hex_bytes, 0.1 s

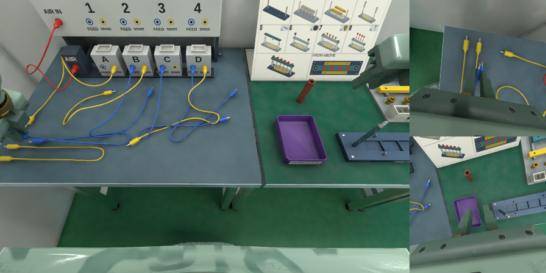R 345 295 311, 0 94 35, 100 0 0, 26. L -485 433 266, -34 94 3, 10 0 100, 12. Base. Head 0 59. Camera 507, 0 86 51, 100 0 0

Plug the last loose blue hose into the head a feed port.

800800800800800800C4085A84B73B7C47EE8D8FF0800800800800800
